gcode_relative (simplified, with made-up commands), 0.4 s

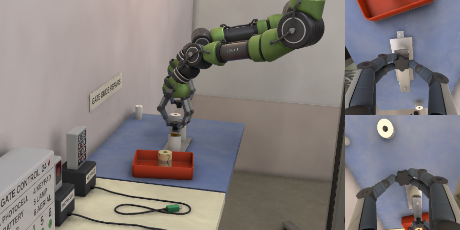R 495 -170 114, 0 0 -100, -100 7 0, 25, tips 0 -22 145, 12 20 146, -12 21 145. L 465 61 100, 0 1 -100, 98 -20 0, 24, tips 0 21 144, 12 -20 145, -12 -22 145. Base. Camera 160 1812 633, 17 -95 -27, -98 -19 4

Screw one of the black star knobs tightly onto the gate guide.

T1 G91 G1 X0.0 Y0.0 Z0.0 A0.0 B0.0 C0.0 S10.0
T2 G91 G1 X-0.4 Y-0.7 Z0.0 A-0.2 B0.1 C0.0 S24.2
T2 M100 (thumb) 0.0 30.3 15.0
T2 M100 (index) 0.0 -24.1 9.3
T2 M100 (middle) 0.0 -25.6 9.3
